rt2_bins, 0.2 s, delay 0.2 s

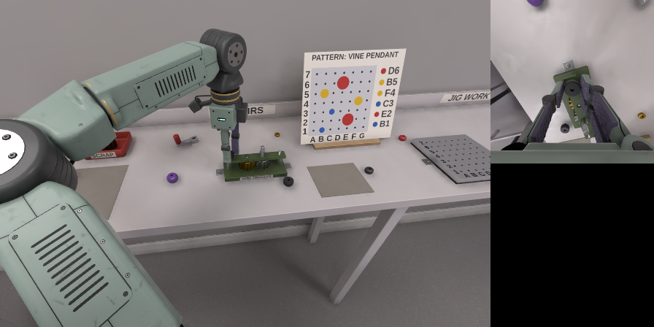R 719 39 70, 0 0 -100, 98 -18 0, 29. Camera 240 0 446, 76 0 -66, -1 -100 0

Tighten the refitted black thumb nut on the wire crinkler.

0 128 128 128 128 128 128 255
